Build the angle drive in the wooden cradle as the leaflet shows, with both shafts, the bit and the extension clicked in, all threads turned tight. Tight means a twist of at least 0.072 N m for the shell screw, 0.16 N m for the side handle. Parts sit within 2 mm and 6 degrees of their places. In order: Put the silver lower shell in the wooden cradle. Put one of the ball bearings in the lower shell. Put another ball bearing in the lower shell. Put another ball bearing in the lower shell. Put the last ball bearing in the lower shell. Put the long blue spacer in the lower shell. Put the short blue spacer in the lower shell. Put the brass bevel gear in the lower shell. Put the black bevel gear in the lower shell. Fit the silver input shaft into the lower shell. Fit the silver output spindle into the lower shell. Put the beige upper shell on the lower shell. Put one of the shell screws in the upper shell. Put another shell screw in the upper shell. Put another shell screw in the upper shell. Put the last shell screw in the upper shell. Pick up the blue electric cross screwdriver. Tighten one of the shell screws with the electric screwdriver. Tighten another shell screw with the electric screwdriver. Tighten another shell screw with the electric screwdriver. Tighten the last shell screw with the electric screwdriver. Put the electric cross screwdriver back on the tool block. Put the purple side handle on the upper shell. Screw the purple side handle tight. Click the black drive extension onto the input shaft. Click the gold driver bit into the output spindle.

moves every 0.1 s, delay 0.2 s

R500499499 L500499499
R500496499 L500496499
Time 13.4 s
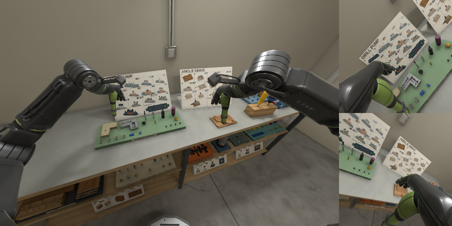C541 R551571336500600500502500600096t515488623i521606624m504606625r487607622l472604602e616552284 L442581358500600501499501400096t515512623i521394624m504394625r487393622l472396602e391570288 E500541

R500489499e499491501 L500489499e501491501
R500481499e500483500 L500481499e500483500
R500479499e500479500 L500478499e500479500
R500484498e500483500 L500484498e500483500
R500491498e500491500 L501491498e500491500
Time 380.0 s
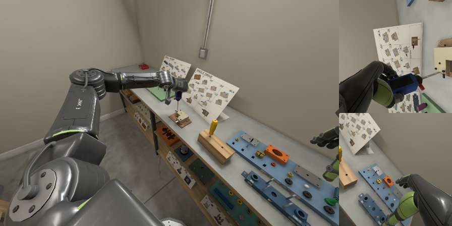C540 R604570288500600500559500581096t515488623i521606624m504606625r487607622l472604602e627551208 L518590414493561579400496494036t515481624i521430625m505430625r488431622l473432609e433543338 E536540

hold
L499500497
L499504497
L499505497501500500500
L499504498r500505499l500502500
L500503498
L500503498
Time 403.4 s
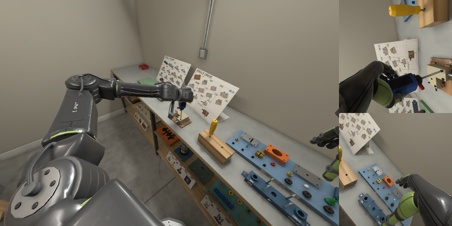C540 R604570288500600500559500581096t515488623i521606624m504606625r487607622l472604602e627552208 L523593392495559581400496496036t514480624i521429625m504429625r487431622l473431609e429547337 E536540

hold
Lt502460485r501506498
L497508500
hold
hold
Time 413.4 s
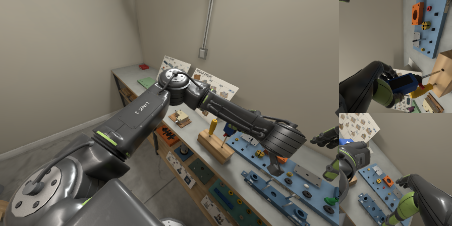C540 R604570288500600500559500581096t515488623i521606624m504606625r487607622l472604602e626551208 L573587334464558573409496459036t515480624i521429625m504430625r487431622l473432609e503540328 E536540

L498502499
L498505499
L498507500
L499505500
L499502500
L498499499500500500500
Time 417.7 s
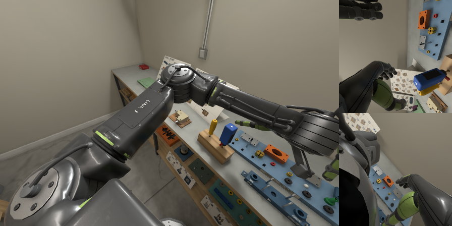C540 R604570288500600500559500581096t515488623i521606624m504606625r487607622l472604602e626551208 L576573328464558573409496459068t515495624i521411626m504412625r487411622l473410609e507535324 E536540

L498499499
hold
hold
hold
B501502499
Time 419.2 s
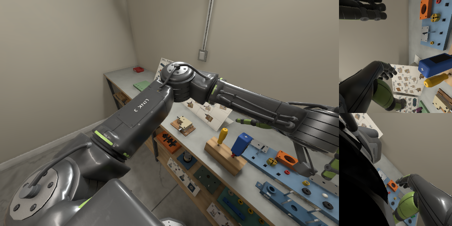C540 R603570288500600500559500581096t515488623i521606624m504606625r487607622l472604602e626551209 L575572328464558573409496459068t515495624i521411626m504412625r487411622l473410609e506534324 E536540

B520566475
B521569474
B521569474
B521569473
B521567474
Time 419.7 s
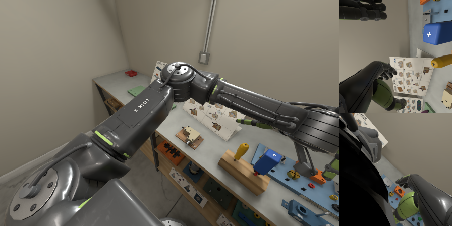C540 R604570288500600500559500581096t515488623i521606624m504606625r487607622l472604602e626551209 L576572328464558573409496459068t515495624i521411626m504412625r487411622l473410609e506534324 E536540

B520566474
B519561476
B518557478
B517554479
B514549481
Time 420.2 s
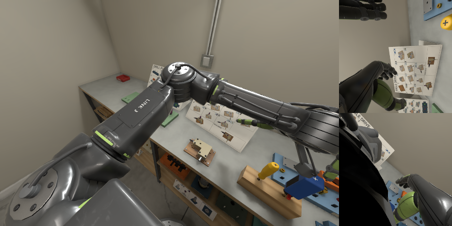C540 R604570288500600500559500581096t515488623i521606624m504606625r487607622l472604602e629552206 L576572327464558573409496459068t515495624i521411626m504412625r487411622l473410609e508534321 E536540

B512542484
B510536486
B508528489
B506520492
B504512495
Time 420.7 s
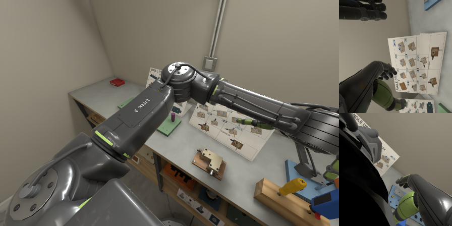C540 R604570287500600500559500581096t515488623i521606624m504606625r487607622l472604602e627551207 L576572327465558573409496459068t515495624i521411626m504412625r487411622l473410609e507534323 E536540

hold
hold
hold
hold
hold
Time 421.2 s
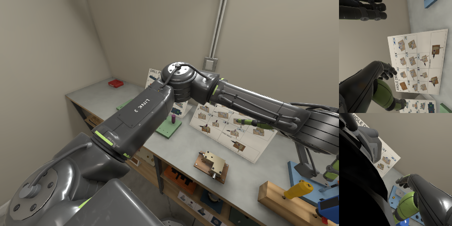C540 R604570288500600500559500581096t515488623i521606624m504606625r487607622l472604602e626551208 L576572327464558573409496459068t515495624i521411626m504412625r487411622l473410609e506534323 E536540

L497499502
hold
hold
hold
hold
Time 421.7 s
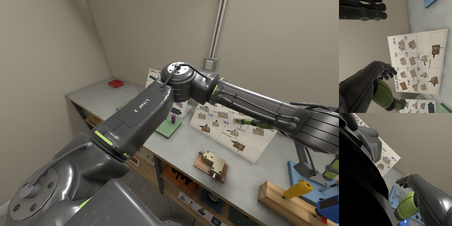C540 R604570288500600500559500581096t515488623i521606624m504606625r487607622l472604602e626551208 L576572328464558573409496459068t515495624i521411626m504412625r487411622l473410609e506534323 E536540

R498499500 L498499500t500502500i500497500m500498500r500502499
Lt500508501i501491501m501493501r500518495l501509502
Lt500513500i502487500m501488501r501542476l504535497
Lt500514499i502490499m502486500r502541458l507550474
Li501493498m501489499r505525457l505536453
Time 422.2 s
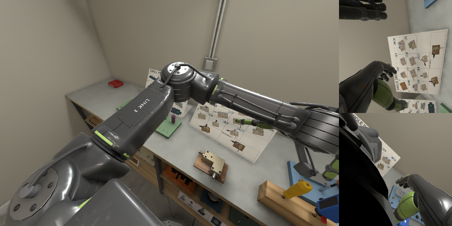C540 R604570288500600500559500581096t515488623i521606624m504606625r487607622l472604602e626551209 L576572328464558573409496459080t515501625i522404627m505407626r486425618l474417611e506534324 E536540

Lt500504499r502507471l503511458
Lr500501491l500498481
Lr500500498l501499495
Lr500500498l501500498
Le500484494
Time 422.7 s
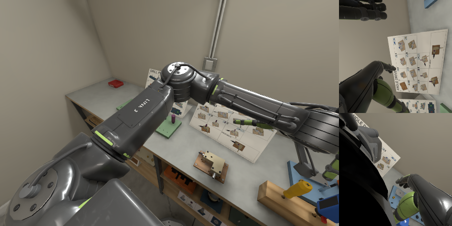C540 R604570288500600500559500581096t515488623i521606624m504606625r487607622l472604602e626551209 L576572328464558573409496459096t515512623i523395625m506394625r490460570l479461563e506534324 E536540

Lr500500498l500500498e498468488
L499498499r500500498e498464484
L499498498e499466481
Ll500499499e499467478
Le500468475
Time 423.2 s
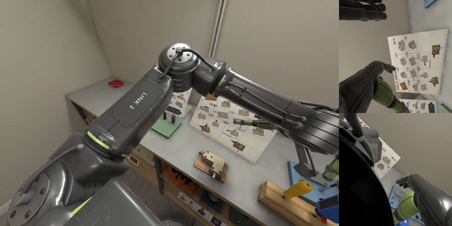C540 R604570288500600500559500581096t515488623i521606624m504606625r487607622l472604602e626552208 L576572328464558573409496459096t515512623i523395625m506394625r490460567l479462560e506524319 E536540

Le501470473
Le502473471
Le501483479
hold
hold
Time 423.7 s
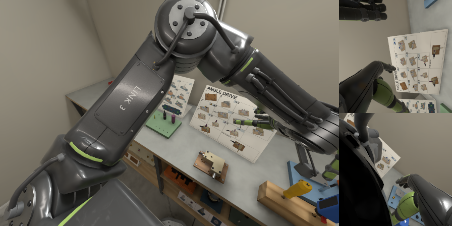C540 R604570288500600500559500581096t515488623i521606624m504606625r487607622l472604602e626552209 L576572328464558573409496459096t515512623i523395625m506394625r490460566l479461559e506507306 E536540

hold
hold
L495495502
L491493506500499499500t500495501i500506501m500507500e492502511
L484498514498496498500t500489501i500512501m500513500e488510524
